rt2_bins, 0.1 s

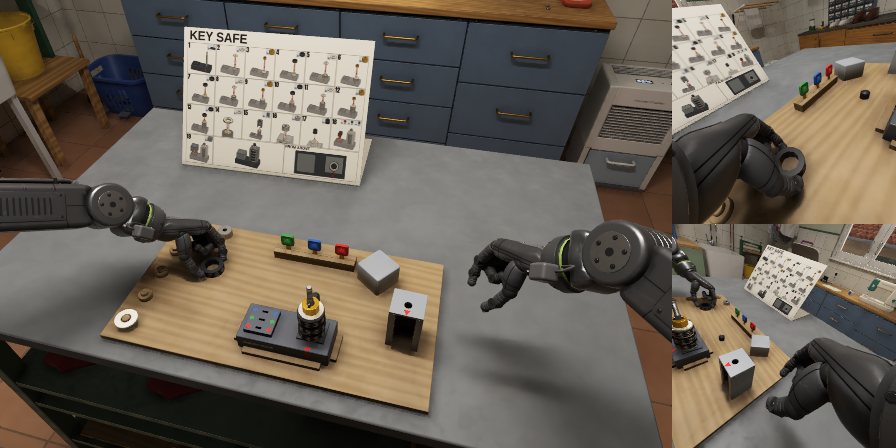R 508 -267 142, -17 37 -91, 91 42 1, 18, tips 12 18 104, 13 61 105, 5 37 62, -8 33 56, -18 33 50. L 557 178 26, -20 -41 -89, -90 43 0, 24, tips 12 -14 104, 13 -64 106, 5 -37 62, -8 -33 56, -18 -33 50. Base. Camera 82 -174 638, 70 18 -69, 24 -97 -1

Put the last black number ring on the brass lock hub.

0 128 128 128 128 128 128 196 128 128 128 128 128 128 128 128 128 128 128 128 128 128 128 128 128 128 128 128 128 232 128 123 127 129 132 127 128 128 126 128 128 127 128 128 127 128 128 128
